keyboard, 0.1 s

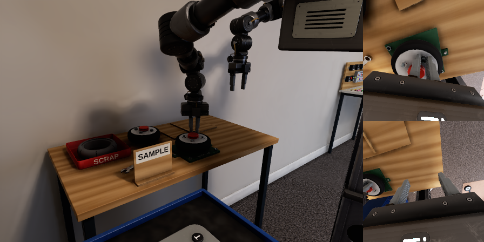R 280 188 1141, 0 100 0, 80 0 60, 70. L 57 340 931, 0 100 0, 99 0 11, 14. Base. Camera 1255, 0 30 95, 100 -1 0

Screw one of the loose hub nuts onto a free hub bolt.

L> d1 e12 x5
